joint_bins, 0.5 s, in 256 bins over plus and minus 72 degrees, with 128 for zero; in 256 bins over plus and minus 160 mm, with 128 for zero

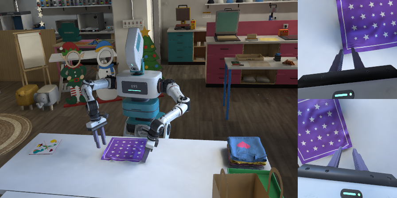R joints 102 9 -111 53 116 -75 -35, 609 -54 854, 6 15 -99, 96 -28 2, 41. L joints 84 36 -90 58 108 -80 -59, 580 220 782, -6 -35 -93, -98 -16 12, 31. Torso joints 255. Base. Camera 1940 757 1725, -88 -32 -35, -32 95 -4

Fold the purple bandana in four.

142 140 122 170 123 144 168 81 130 126 127 126 122 132 134 70 128 128 128 128
